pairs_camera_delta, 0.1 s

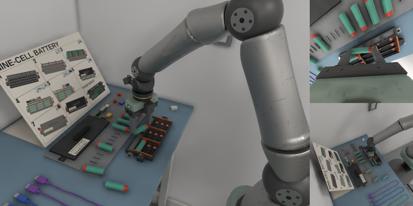R -51 81 840, -8 84 54, 70 -34 63, 64. Camera 1379, 8 -84 -54

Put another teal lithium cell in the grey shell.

position x=+22 y=-1 z=+2 rotation rx=+0.8 ry=-14.3 rz=-9.2 grip=-9
